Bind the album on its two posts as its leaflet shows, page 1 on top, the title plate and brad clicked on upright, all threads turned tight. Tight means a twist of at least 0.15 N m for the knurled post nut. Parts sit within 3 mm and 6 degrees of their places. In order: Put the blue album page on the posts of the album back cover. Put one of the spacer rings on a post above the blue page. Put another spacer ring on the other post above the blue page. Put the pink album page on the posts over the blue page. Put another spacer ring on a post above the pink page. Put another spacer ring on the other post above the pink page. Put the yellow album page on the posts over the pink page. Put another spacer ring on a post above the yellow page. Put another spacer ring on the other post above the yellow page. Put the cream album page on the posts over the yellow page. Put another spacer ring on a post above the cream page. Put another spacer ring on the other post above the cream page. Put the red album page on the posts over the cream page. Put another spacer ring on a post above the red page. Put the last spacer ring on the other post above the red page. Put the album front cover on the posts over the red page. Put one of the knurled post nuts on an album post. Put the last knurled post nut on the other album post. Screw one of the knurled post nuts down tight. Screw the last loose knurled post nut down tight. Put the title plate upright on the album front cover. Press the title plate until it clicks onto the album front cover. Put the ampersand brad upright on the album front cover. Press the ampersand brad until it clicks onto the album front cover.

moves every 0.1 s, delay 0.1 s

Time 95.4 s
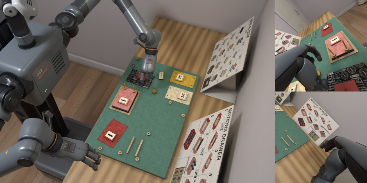C554 R455724345500600500599500489096t517487622i529606623m506607625r482607621e360724327 L515776478500600498509502600033t517488611i527419612m506456575r487460566e461689555

L537507512500467499500e500498499
L538507512501467499500
L538507512501467499500
L536507511500467499500
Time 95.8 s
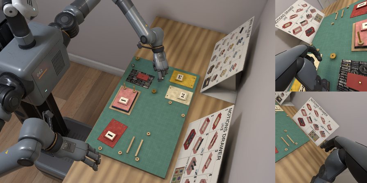C554 R455724345500600500599500489096t517487622i529606623m506607625r482607621e360724327 L532779484500600500459500591033t517488611i527419612m506456575r487460566e462689555

L534507511500469499500
L535507510500469499500
L536507510500468499500
L536507510501468499500
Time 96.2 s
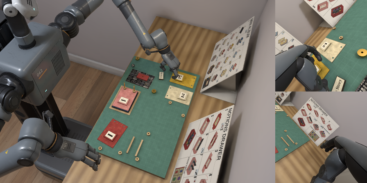C554 R455724345500600500599500489096t517487622i529606623m506607625r482607621e360724327 L548782489500600500421500561033t517488611i527419612m506456575r487460566e465691553

L535507510501469499500
L527511508500475499500
L517515505500482499500
L508511502500490499500
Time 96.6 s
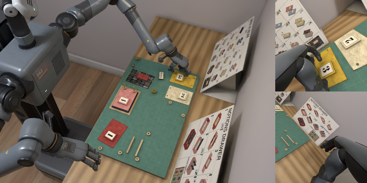C554 R455724344500600500599500489096t517487622i529606623m506607625r482607621e360724327 L561787493499600499403499524033t517488611i527419612m506456575r487460566e472697549

L503504500
L500500500
L499500500501500500500
hold
